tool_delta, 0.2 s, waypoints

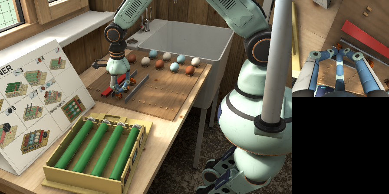R -110 599 981, 0 100 0, 42 0 91, 2, tips 0 -16 145, 6 0 146, -6 0 147. Base. Camera 650, 0 55 84, 100 0 0

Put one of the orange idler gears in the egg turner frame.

R500500500500500500504t500498499i501504500m499503500
